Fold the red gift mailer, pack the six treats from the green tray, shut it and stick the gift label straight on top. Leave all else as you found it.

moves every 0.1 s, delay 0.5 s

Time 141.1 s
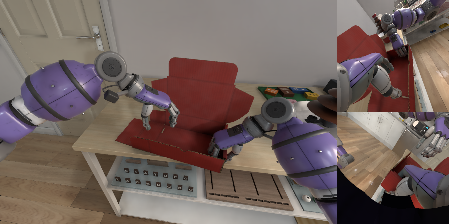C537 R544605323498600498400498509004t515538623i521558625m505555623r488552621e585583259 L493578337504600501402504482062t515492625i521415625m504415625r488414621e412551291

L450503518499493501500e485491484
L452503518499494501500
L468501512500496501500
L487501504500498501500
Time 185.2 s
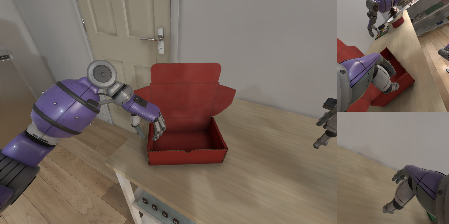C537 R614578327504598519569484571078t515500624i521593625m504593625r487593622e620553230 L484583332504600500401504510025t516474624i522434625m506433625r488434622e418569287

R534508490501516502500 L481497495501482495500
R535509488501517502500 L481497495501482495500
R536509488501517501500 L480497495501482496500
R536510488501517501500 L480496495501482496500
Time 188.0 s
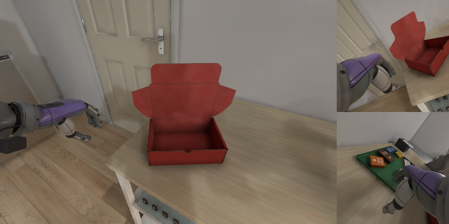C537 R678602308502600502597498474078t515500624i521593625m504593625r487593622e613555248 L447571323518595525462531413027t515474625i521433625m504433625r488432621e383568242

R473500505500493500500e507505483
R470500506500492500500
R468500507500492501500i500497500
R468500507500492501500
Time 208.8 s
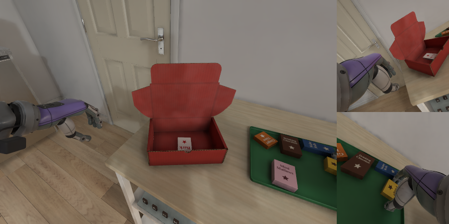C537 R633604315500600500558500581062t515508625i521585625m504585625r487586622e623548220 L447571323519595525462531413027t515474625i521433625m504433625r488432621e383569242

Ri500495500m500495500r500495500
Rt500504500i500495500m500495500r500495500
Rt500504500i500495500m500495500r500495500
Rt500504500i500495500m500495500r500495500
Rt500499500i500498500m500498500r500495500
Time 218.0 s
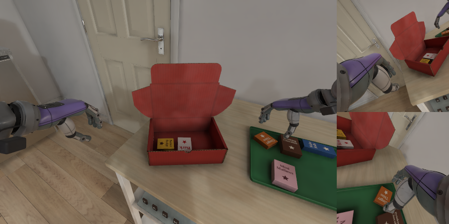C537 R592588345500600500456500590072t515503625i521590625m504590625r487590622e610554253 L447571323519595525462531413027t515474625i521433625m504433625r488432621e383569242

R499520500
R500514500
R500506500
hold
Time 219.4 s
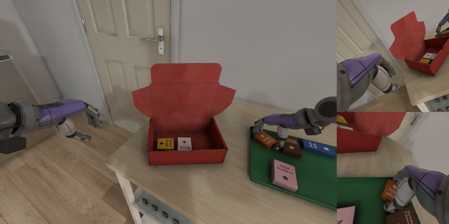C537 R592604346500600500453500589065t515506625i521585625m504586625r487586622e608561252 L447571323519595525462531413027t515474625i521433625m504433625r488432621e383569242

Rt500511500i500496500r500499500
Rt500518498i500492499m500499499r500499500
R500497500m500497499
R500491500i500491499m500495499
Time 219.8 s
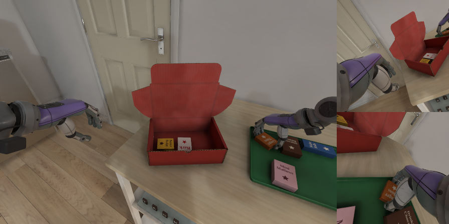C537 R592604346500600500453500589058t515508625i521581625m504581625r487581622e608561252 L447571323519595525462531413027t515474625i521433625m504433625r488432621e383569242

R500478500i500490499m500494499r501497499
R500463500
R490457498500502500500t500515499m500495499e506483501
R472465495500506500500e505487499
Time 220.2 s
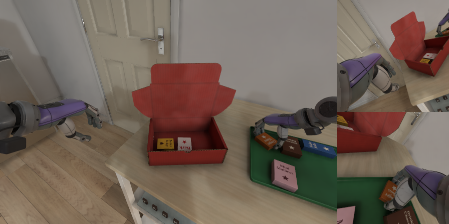C537 R592604346500600500453500589056t515510625i521580625m504581625r487580622e608561252 L447571323519595525462531413027t515474625i521433625m504433625r488432621e383569242

R460473492500509500500
R456476492500510500500
R454482493500510500500
R451492496500510501500
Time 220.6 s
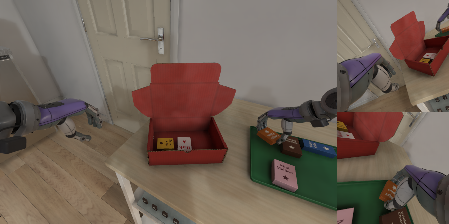C537 R592598345500600500454500589055t515510624i521580625m504580625r487580622e609558253 L447571323519595525462531413027t515474625i521433625m504433625r488432621e383569242

R450500498500510501500
R449503498499509500500
R448503498500509500500
R449503498500510500500e476505524
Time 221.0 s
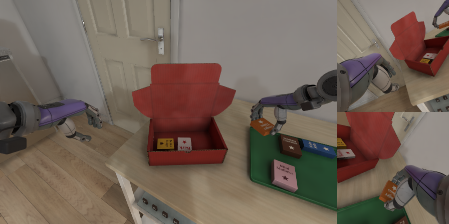C537 R578582343501600500464500593055t515510624i521579625m504580625r488579621e610554253 L447571323519595525462531413027t515474625i521433625m504433625r488432621e383569242

R450503498500510500500e473503525
R450502498500510500500
R460502498500507500500
R480501499500503500500
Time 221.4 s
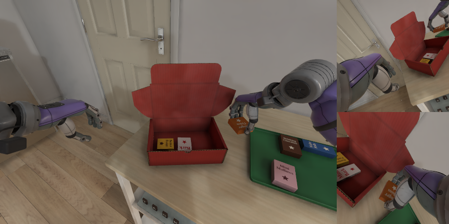C537 R556580341500600500478500598055t515510624i521579625m504580625r488579621e604556261 L447571323518595525462531413027t515474625i521433625m504433625r488432621e383569242

hold
hold
hold
R503522504
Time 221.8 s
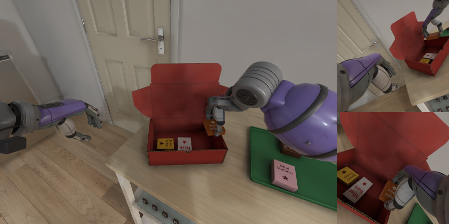C537 R534581340500600500493500600055t515510624i521579625m504580625r488579621e592558271 L447571323518595525462531413027t515474625i521433625m504433625r488432621e383569242

R505542506
R504546504
R501537501
R500528500e501510494
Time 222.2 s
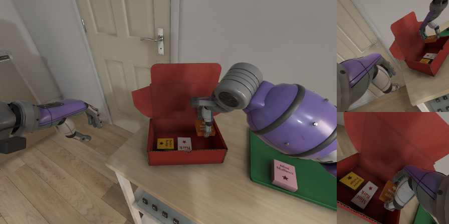C537 R529582340500600500496500600055t515510624i521579625m504580625r488579621e588559274 L447571323518595525462531413027t515474625i521433625m504433625r488432621e383569242

R500519500e501505496
R500509500
R500503500
R500500500500501500500
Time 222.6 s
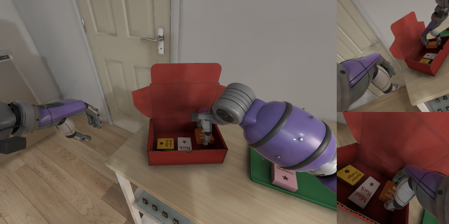C537 R530593342500600500496500600055t515510624i521579625m504580625r488579621e588565271 L447571323519595525462531413027t515474625i521433625m504433625r488432621e383569242

hold
hold
hold
hold
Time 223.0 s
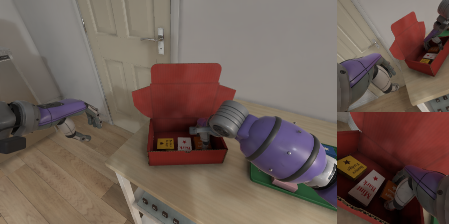C537 R530604342500600500496500600055t515510624i521579625m504580625r488579621e588568269 L447571323519595525462531413027t515474625i521433625m504433625r488432621e383569242

hold
hold
Rt499516499m501496500r500499500
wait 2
R499500500t500508500i500496500m500498500
Rt501500500i499500500m499500500r500499500
Rt501499500i500501500m499501500r500501500
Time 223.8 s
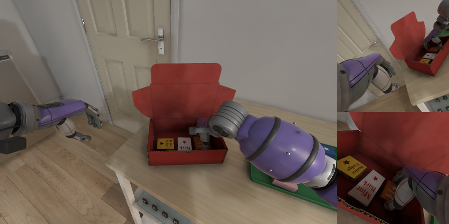C537 R530604342500600500497500600055t515510624i521579625m504580625r488579621e588568269 L447571323519595525462531413027t515474625i521433625m504433625r488432621e383569242

R500498500t500499500i500502500m500502500r500502500
R500494500t500498500i500502500m500502500r500503500
R500487500t500498500i500503500m500503500r500503500
R501473499t500496500i500506500m500506500r500506500
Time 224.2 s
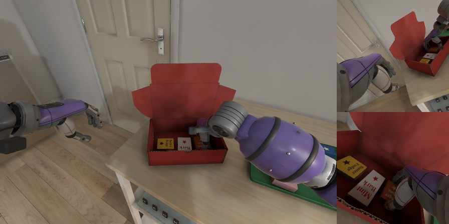C537 R530604342500600500497500600055t515510624i521579625m505580626r488580622e588568269 L447571323519595525462531413027t515474625i521433625m504433625r488432621e383569242

R500459497t500499500
R500453497r500504500
R503457497e504478508
R522474497500503500500
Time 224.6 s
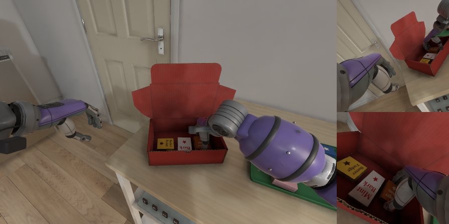C537 R530604342500600500497500600059t515507624i521582625m504582626r488581622e588568269 L447571323519595525462531413027t515474625i521433625m504433625r488432621e383569242

R543493498500506500500
R553503498499507500500
R552504498499507500500
R552504498500508500500
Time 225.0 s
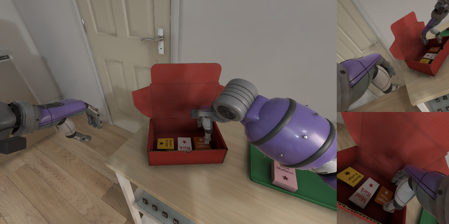C537 R530590341500600500497500600068t515505624i521587625m504587626r488587622e588562272 L447571323519595525462531413027t515474625i521433625m504433625r488432621e383569242

R552504497500508500500e524495475
R552504498500507500500e522493475
R553504498500507500500e519493476
R552503498500508500500
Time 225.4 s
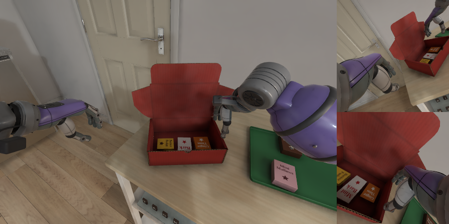C537 R542581340500600500502500600068t515505624i521588625m504588626r488588622e597558267 L447571323519595525462531413027t515474625i521433625m504433625r488432621e383569242

R552504498500508500500
R552504498500508500500
R551503498500507499500
R553504497500507499500
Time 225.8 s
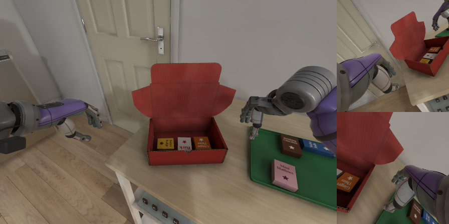C537 R568583339500600500515500599068t515505624i521588625m504588626r488588622e607556256 L447571323519595525462531413027t515474625i521433625m504433625r488432621e383569242

R552504498500508500500
R553503498500508500500e507493489
R551503498500508500500e505494491
R552503498501508499500e504494494
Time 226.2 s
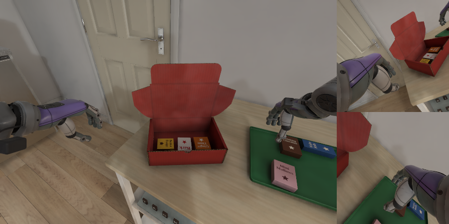C537 R588585338499600500525500597068t515505624i521588625m504588626r488588622e613554247 L447571323519595525462531413027t515474625i521433625m504433625r488432621e383569241

R548503498501507499500
R530502498
R510501500500501500500
hold
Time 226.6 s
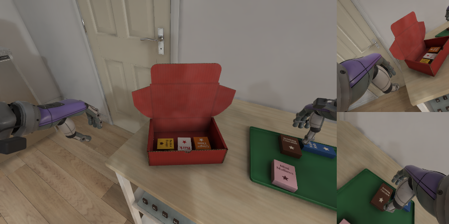C537 R613586337500600499537501593068t515505624i521588625m504588626r488588622e617552242 L447571323519595525462531413027t515474625i521433625m504433625r488432621e383569242

R499500500
R499503500t500503500i500497500m500497500r500497500
R500515501500503500500t500505500i500495500m500495500r500495500
R500527501500506500500t500505500i500495500m500495500r500495500
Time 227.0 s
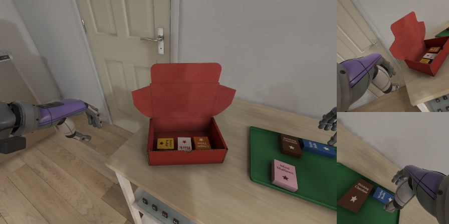C537 R632587336500600500545500589068t515505624i521588625m504588626r488588622e618550240 L447571323519595525462531413027t515474625i521433625m504433625r488432621e383569242

R500533501t500505500i500495500m500495500r500495500
R500531499t500504500
R498520496t500504500
R496509493t500501500
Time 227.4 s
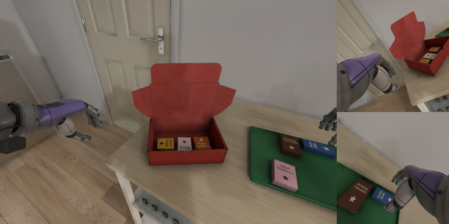C537 R633588336500600500545500589067t515506624i521587625m504587626r488588622e618550240 L447571323519595525462531413027t515474625i521433625m504433625r488432621e383569242

R496505494t500503500i500498500m500498500
R498504497t499500500i500499500m500499500
R499503499
Rt500499500i500501500m500501500
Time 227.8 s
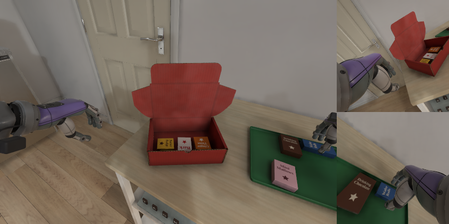C537 R632600336500600500550500587054t515512624i521581625m504581626r488581622e617555240 L447571323519595525462531413027t515474625i521433625m504433625r488432621e383568242

hold
hold
Rt500505500i500495500m500494500r500495500
hold
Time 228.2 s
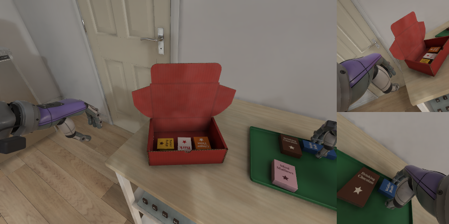C537 R631604334500600500550500587050t515514624i521579625m504579626r488581622e617555238 L447571323519595525462531413027t515474625i521433625m504433625r488432621e383569242

Rt500505500i500495500m500494500r500495500
Rt500504500i500495500m500494500r500495500
Rt500504500i500495500m500494500r500495500
Rt500504500i500495500m500494500r500495500
Rt500499500i500494500m500500499r500495500
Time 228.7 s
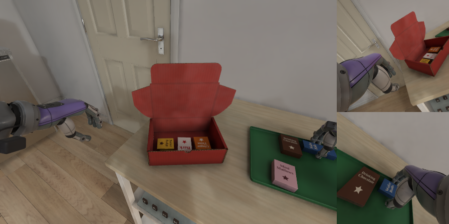C537 R631604334500600500550500587047t515516625i521577625m504577626r488578622e617555237 L447571323519595525462531413027t515474625i521433625m504433625r488432621e383569242

Rt500506499i500497500m500498499r500493500
Rt500512498i500496499m500497499r500497500
Rt501519496i500494498m500495498
R500497500t500517497m500496499r500497499
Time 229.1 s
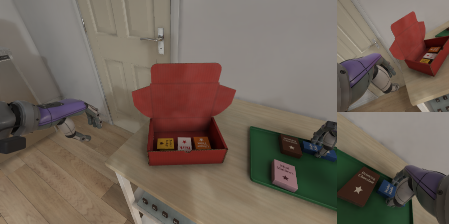C537 R631604334500600500550500587037t515519625i521572626m504571626r488572622e617555237 L447571323519595525462531413027t515474625i521433625m504433625r488432621e383569242

R500491500t500517497i500492498m500494499
R500478500
R500463500
R493464500500496500500
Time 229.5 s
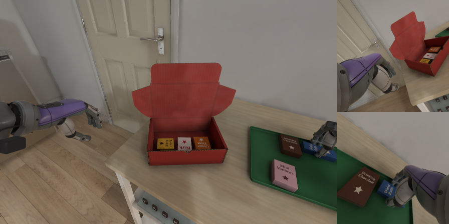C537 R631604334500600500550500587036t516519625i521570626m504570625r487569622e617555238 L447571323519595525462531413027t515474625i521433625m504433625r488432621e383569242

R479478500500489500500
R469493500500484500500
R465498500500482500500
R465498501500482500500e501497499
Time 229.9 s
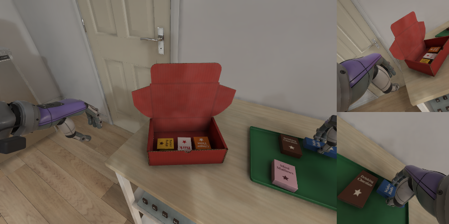C537 R631597334500600500550500587035t516520625i521570625m504570626r487569622e618554237 L447571323519595525462531413027t515474625i521433625m504433625r488432621e383569242

R465497501500482500500
R466497500500482500500t499516496
R466498500499482501500
R465498501499482501500
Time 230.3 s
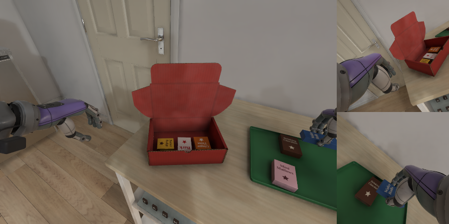C537 R621589334500600500534500594035t516520625i521570625m504570626r487569622e619551237 L447571323519595525462531413027t515474625i521433625m504433625r488432621e383568242

R466497501500482500500
R466497500500482500500
R466497500500482501500
R465497500500482501500
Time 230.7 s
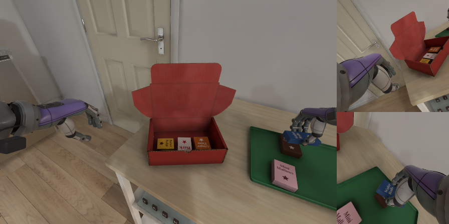C537 R608588334501600500511499599035t516520625i521570625m504570626r487569622e619551237 L447571323519595525462531413027t515474625i521433625m504433625r488432621e383569242

R465497500500482500500
R466498500500482500500t498516497m500494498r501497499
R466498501500482500500
R465498501500482500500
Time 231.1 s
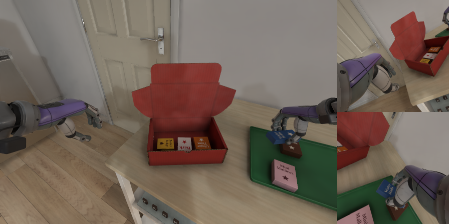C537 R593587335501600500483500599035t516520624i521570625m504569626r487569622e617552240 L447571323519595525462531413027t515474625i521433625m504433625r488432621e383569242

R465497500499482501500e490501517
R466498500499482501500
R466497501500482500500
R465498500500482500500
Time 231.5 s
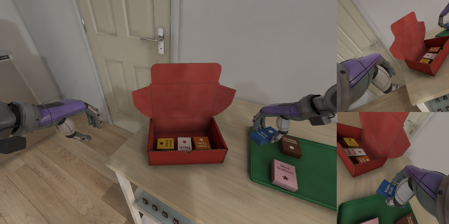C537 R578586334500600500457500590035t516520624i521570625m504569626r487569622e614555246 L447571323519595525462531413027t515474625i521433625m504433625r488432621e383569242

R466497500500482500500
R466497500500482500500
R465497500500482501500
R465498500500483501500
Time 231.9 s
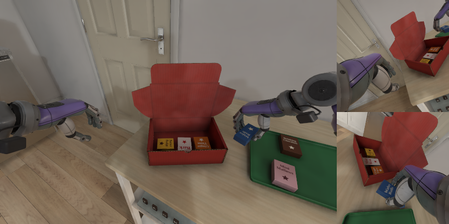C537 R560585335500600500431500573035t515520624i521570625m504569626r488569622e609556253 L447571323518595525462531413027t515474625i521433625m504433625r488432621e383569242

R466498500500482500500
R466497501500482500500
R465497501500482500500
R465498500500483500500e475494520
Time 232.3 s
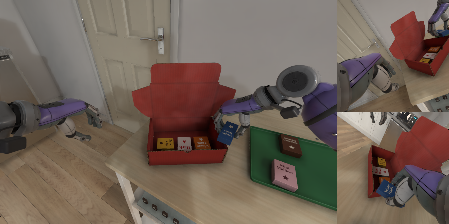C537 R545583335500600500414500551035t515520624i521570625m504569626r488569622e602557262 L447571323518595525462531413027t515474625i521433625m504433625r488432621e383569242

R466497500500483500500
R473498500500486500500
R487499500
hold
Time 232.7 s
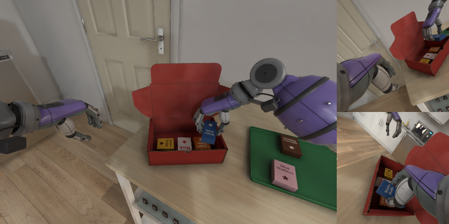C537 R530582335500600500403500526035t515520624i521570625m504569626r488569622e592557271 L447571323518595525462531413027t515474625i521433625m504433625r488432621e383568242

R501500500501500500500
R500500500
hold
R499507502
